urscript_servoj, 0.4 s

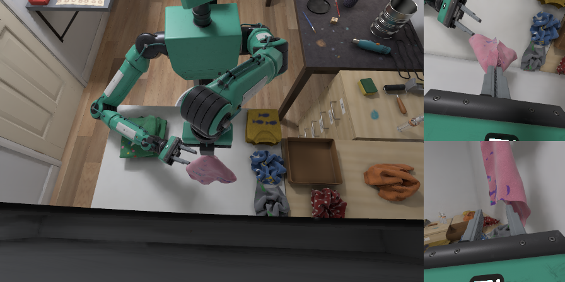R joints 46 47 -51 114 2 8 -116, 611 -79 208, 46 84 31, 87 -49 2, 40. L joints 126 -4 -97 32 119 -115 34, 663 -5 439, 0 0 -100, 11 99 0, 2. Torso joints 475. Base. Camera 852 -3 970, -37 1 -93, 6 100 -1
servoj([0.7954, 0.8172, -0.8852, 1.9868, 0.0265, 0.1476, -2.0299]) # right
rq_move(163) # right
servoj([2.1990, -0.0768, -1.6980, 0.5623, 2.0692, -1.9998, 0.6000]) # left
rq_move(250) # left
set_torso([0.475])
set_base([0.000, 0.000, 0.0000])

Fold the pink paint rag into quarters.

servoj([0.8024, 0.8243, -0.8857, 1.9945, 0.0282, 0.1438, -2.0226]) # right
servoj([2.2003, -0.0731, -1.6972, 0.5702, 2.0702, -1.9978, 0.6059]) # left
rq_move(254) # left
set_torso([0.476])
set_base([0.000, 0.000, -0.0001])
